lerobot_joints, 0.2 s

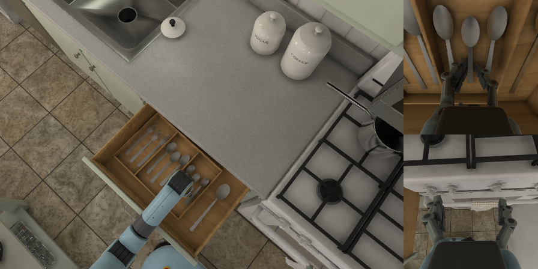R joints 12 0 135 0 -98 0, 492 -244 952, 71 -1 -71, -1 -100 0, 104. L joints 13 8 95 9 -104 -3, 434 288 702, 0 -1 -100, -7 -100 1, 22. Torso joints 410. Camera 388 157 1889, 22 19 -96, 65 -76 0
{"right_j1.pos": 11.9, "right_j2.pos": 0.3, "right_j3.pos": 134.6, "right_j4.pos": -0.1, "right_j5.pos": -98.3, "right_j6.pos": 0.2, "right_grip.pos": 100, "left_j1.pos": 12.7, "left_j2.pos": 8.1, "left_j3.pos": 94.6, "left_j4.pos": 8.6, "left_j5.pos": -104.5, "left_j6.pos": -3.0, "left_grip.pos": 21, "t1.pos": 409.8}

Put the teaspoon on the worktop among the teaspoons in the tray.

{"right_j1.pos": 12.0, "right_j2.pos": 0.1, "right_j3.pos": 134.5, "right_j4.pos": -0.3, "right_j5.pos": -98.4, "right_j6.pos": 0.1, "right_grip.pos": 100, "left_j1.pos": 12.7, "left_j2.pos": 8.1, "left_j3.pos": 94.0, "left_j4.pos": 8.7, "left_j5.pos": -104.0, "left_j6.pos": -3.0, "left_grip.pos": 26, "t1.pos": 409.6}
